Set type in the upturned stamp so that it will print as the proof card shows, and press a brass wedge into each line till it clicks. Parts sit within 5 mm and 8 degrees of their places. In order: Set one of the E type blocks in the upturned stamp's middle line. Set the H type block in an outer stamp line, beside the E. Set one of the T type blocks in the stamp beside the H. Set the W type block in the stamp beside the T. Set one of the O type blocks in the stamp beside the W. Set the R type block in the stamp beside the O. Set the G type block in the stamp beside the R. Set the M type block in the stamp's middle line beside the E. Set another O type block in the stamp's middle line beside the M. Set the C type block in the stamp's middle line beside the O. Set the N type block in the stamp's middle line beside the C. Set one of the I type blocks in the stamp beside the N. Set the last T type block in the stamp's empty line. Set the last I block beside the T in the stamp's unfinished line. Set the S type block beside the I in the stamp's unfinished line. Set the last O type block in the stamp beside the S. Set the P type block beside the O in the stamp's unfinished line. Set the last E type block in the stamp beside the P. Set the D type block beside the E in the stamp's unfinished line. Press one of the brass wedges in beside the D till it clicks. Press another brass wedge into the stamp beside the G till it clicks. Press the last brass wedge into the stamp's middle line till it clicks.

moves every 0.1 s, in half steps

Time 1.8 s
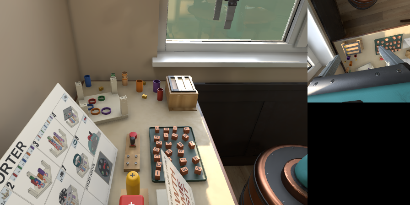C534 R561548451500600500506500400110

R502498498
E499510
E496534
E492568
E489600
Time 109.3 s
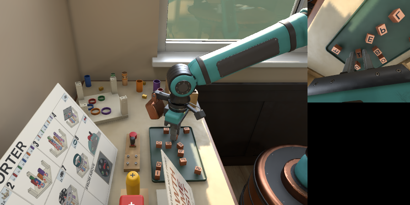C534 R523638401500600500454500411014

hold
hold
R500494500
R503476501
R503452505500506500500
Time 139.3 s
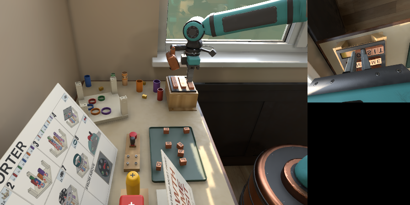C534 R544618471501600500504500400014

R502502500
R502500498500500500510
R502500498500500500504
R502494498
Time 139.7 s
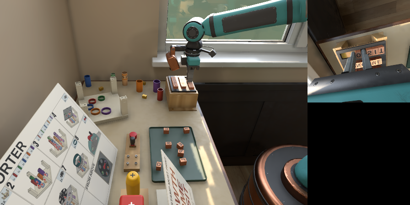C534 R544618471501600500504500400018

R502474498
R500454490500504500500
R492444454500526502500
R484452409500550502509
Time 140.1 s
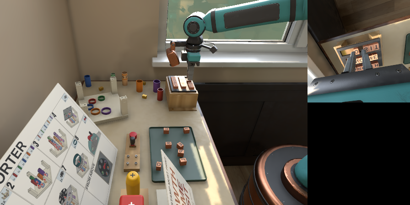C534 R543612468501600500497500400018

R475478368500574502500
R473502346502586500500
R471520339500592500500
R471530335500592500500
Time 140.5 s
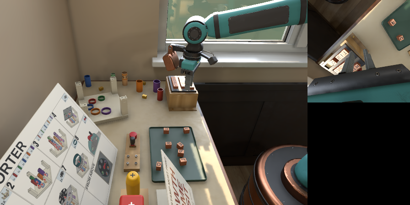C534 R538612444501600500451501413027

R472534338501592502500
R472540339501592502500
R472542340498592501500
R472542340499592501500
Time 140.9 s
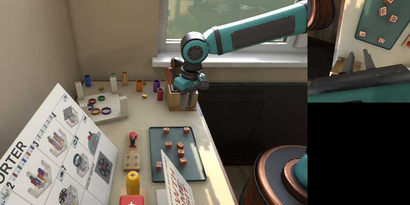C534 R533619417501600501414501449027

R471542341499592502500
R472540342499590502500
R473542355499584502500
R476540370498574502500
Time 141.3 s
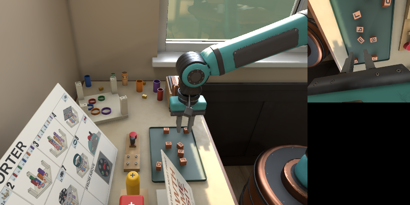C534 R529626392500600501400500497027

R482540404498554502500
R489540436498536500500
R495528468
R498514488498508500500
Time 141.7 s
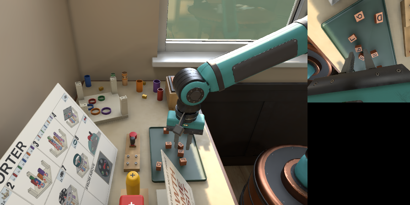C534 R527632382500600501402500517027

hold
hold
R502498500
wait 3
R501498504
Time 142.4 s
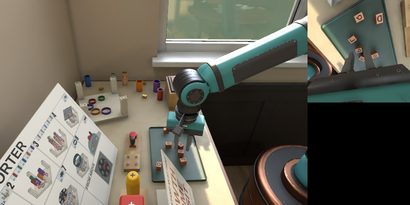C534 R527633381500600500402500518027

hold
hold
hold
hold
R502504500
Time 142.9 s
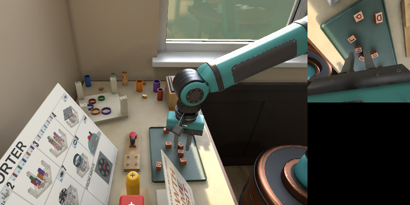C534 R527633382500600500402500518027

R502512500
R502518500
R502522502
R502518502
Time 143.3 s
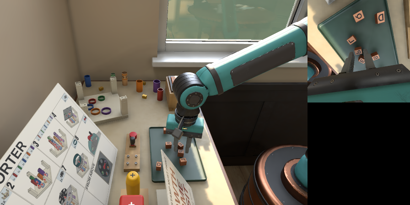C534 R527636382500600500402500518027

R502514502
hold
R500502500500500500473
hold
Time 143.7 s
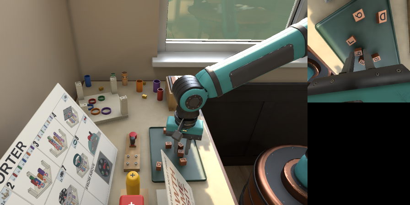C534 R527638382500600500402500518019

hold
hold
R502494500
R502474502
R503450506
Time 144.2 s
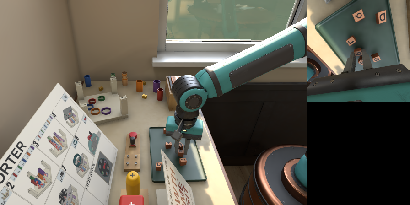C534 R526637382500600500402500518019

R508434531500498500500
R513432563500496500500
R518440602500494500500
R524448628500492500500
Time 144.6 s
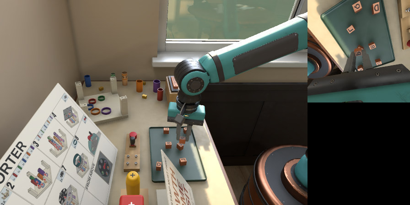C534 R528627390500600500401500516019

R528454645500490500500
R529456649502490500500
R529456651502490500500
R528456652502490500500
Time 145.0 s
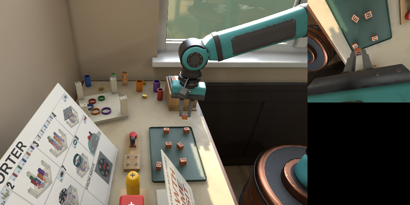C534 R532619414500600499401500511019

R528456652502490500500
R528456652502490500500
R530456652502490500500
R530462652502490500500
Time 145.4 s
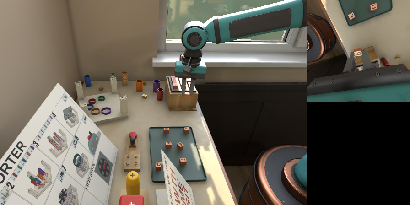C534 R536613436500600499400500506019

R530472655502488500500
R530484653502488500500
R527496641502490500500
R524502624502492500500
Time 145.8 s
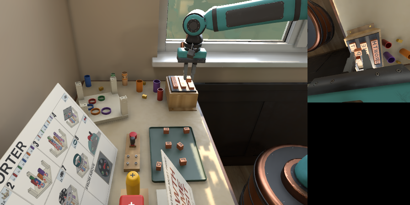C534 R541609464500600499400500499019

R519512594502494500500
R514520564
R509520534
hold
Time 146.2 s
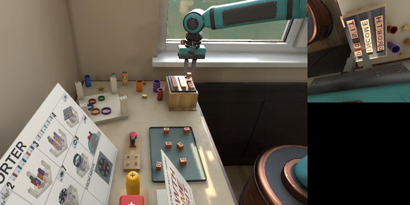C534 R543612477500600499400500496019

hold
hold
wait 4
R502496496
hold
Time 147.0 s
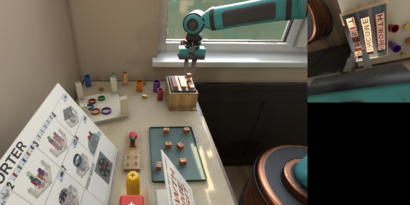C534 R544613477500600500400500496019

hold
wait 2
R500502500502500500500
R500508500
R500516500
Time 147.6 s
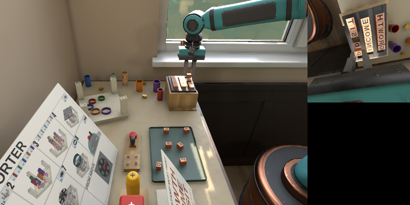C534 R544613477500600500400500496019

R500520498
R502518498
R502514498
R504508498
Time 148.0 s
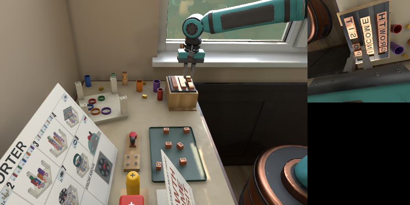C534 R543617477500600501400500496019

R504504498
R504504492
R502504488
R503500484
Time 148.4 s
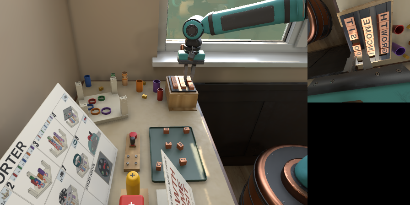C534 R544618476500600501400500496019

R503500482
R503498482
R503498482
hold
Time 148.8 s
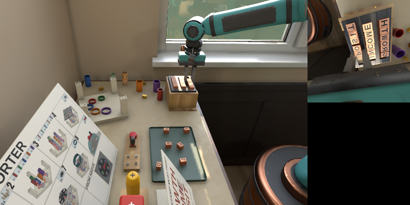C534 R544618474500600501400500496019

R500498492500500500510
R500498496500500500505
hold
R502498498
